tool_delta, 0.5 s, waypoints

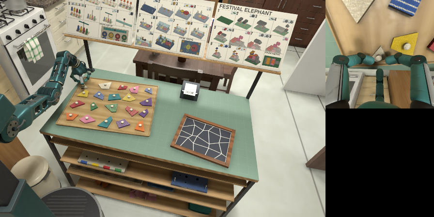R -468 922 1102, 0 100 -1, -63 0 -78, 29, tips 0 -23 137, 20 11 137, -20 11 136. Base. Camera 965, 5 71 70, 100 -8 0

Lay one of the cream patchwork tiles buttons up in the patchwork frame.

R501499529500500500501t500500500i500500500m500500500
